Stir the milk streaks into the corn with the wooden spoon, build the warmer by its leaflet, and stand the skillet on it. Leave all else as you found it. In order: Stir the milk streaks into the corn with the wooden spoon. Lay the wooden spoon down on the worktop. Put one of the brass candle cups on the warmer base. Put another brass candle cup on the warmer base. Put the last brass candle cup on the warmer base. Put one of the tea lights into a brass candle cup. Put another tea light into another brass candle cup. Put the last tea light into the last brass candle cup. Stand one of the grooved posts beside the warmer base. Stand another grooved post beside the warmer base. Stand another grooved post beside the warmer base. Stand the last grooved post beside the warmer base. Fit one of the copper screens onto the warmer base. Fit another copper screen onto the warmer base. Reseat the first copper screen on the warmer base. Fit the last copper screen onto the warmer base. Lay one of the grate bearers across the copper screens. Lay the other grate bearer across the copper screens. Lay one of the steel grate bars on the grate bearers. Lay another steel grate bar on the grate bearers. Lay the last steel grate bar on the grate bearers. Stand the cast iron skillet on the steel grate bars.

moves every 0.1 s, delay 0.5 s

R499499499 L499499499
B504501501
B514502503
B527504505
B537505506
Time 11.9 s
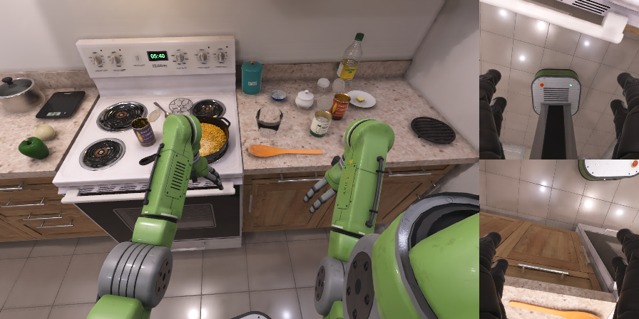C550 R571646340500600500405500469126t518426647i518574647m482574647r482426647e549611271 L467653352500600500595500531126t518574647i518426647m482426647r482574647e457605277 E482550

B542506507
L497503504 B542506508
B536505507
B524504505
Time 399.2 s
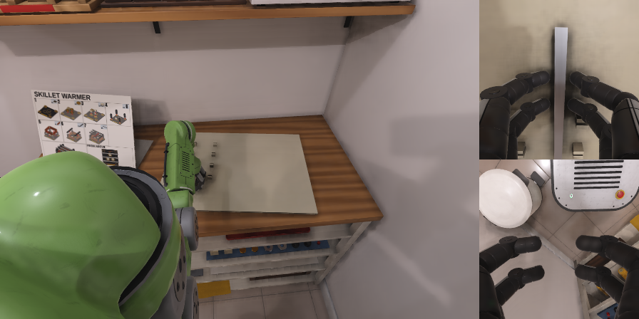C546 R561705229501600500422500563034t519475630i518525631m482525631r482475630e518629166 L456670387500600500400500504021t518519647i518482646m482481646r482519646e466615311 E539546

Lt500495500i500504500m500504500r500496500
Lt500495500i500504500m500504500r500496500
Lt500500499i500504500m500504500r500496500
Lt500499500i500501500m500501500r500499500
Lt500490496i500512495m500512495r500488495
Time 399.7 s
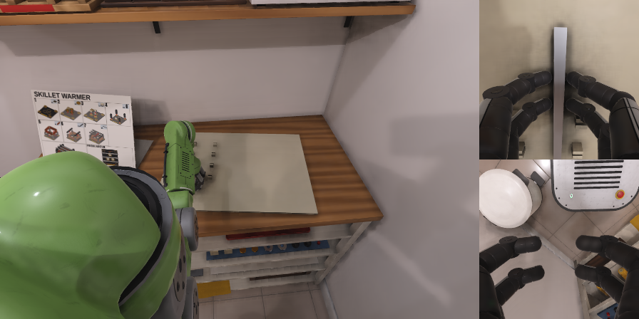C546 R561705229501600500422500563034t519475630i518525631m482525631r482475630e518629166 L456670387500600500400500504014t518515647i518485646m482485646r482515646e466615311 E539546

Lt500481492i500523488m500523488r500477488
Lt500476487i500531482m500531482r500469482
hold
L501499499t500478488r500471483
L501495499
L501489499
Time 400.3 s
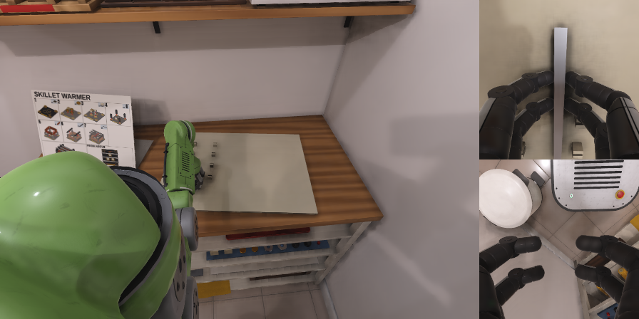C546 R561705229501600500422500563034t519475630i518525631m482525631r482475630e518629166 L456670387500600500400500504006t518511646i518488646m482488646r482511646e466615311 E539546

L500483500
L500481500
L500486499
hold
hold
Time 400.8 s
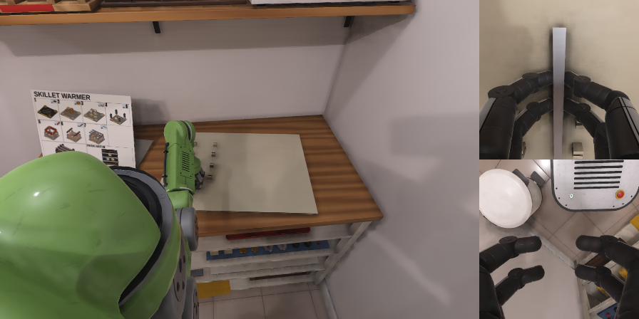C546 R561705229501600500422500563034t519475630i518525631m482525631r482475630e518629166 L456669386500600499400500504006t518510646i518488646m482489646r482510646e466614311 E539546

hold
L493485497500496500500
L485471494501491500500
L475463491501485500500
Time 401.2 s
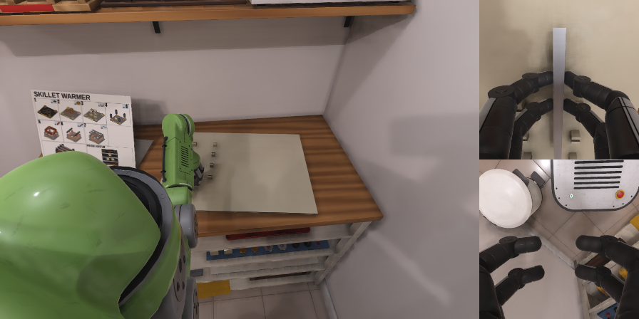C546 R561705229501600500422500563034t519475630i518525631m482525631r482475630e518629166 L456664387500600499400500504006t518510646i518488646m482489646r482510646e466612311 E539546

L465463488500480500500
L458467486500477500500
L454474485500474500500
L451483484500472500500
L449491484500470501500
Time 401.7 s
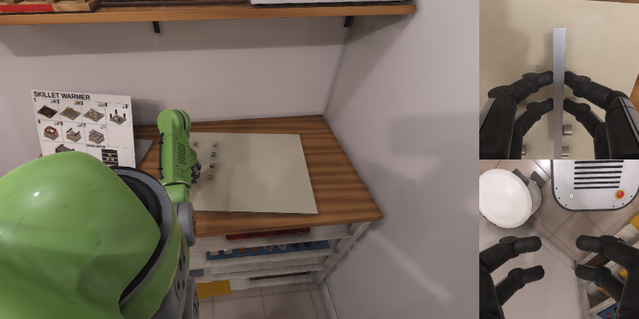C546 R561705229501600500422500563034t519475630i518525631m482525631r482475630e518629166 L451657385500600500400500495006t518510646i518488646m482489646r482510646e464608310 E539546

L449497483500470501500e480498498
L448497483500470501500
L449498483500471501500
L449498483501471501500
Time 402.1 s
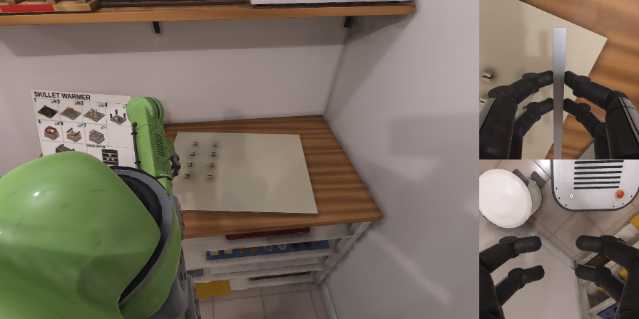C546 R561705229501600500422500563034t519475630i518525631m482525631r482475630e518629166 L433645380501600500408501460006t518510646i518488646m482489646r482510646e457603310 E539546

L449498483501471501500
L449498483500470501500
L449498483500470501500
L451498484500472502500
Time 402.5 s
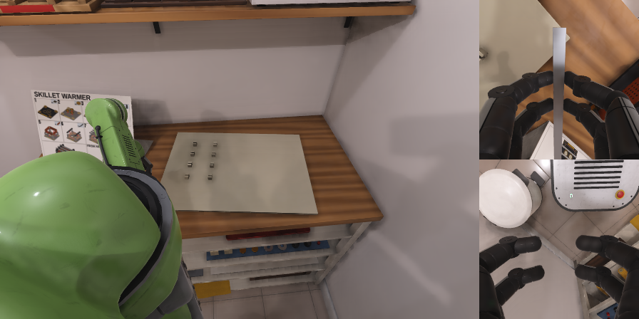C546 R561705229501600500422500563034t519475630i518525631m482525631r482475630e518629166 L411644373501600500435500424006t518510646i518488646m482489646r482510646e447603310 E539546

L457500486500476502500
L467504489501480501500
L481508493501488501500
L493509497501495502500
